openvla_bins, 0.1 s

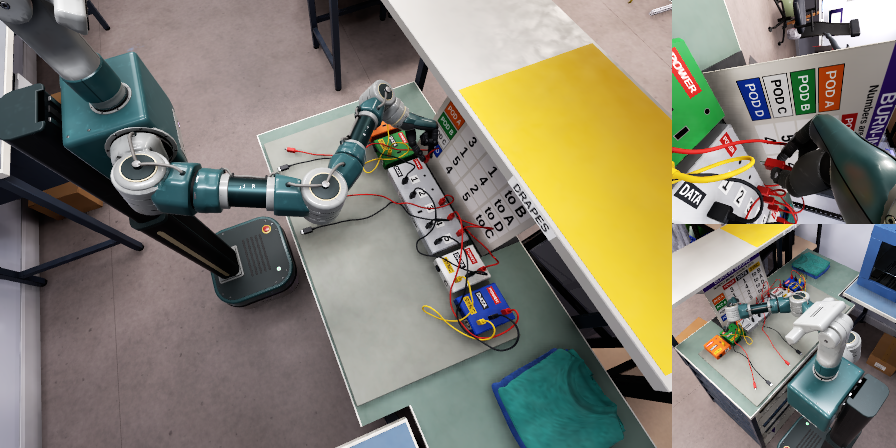R 259 -198 905, 33 85 41, 91 -40 9, 1, tips 16 36 125, 16 58 126, 7 45 63, -10 43 56, -22 41 51. Base. Camera 1723, -5 -38 -92

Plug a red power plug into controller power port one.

130 133 133 126 130 130 0 127 127 128 128 129 129 128 128 128 128 128 128 128 128 128 128 128 128
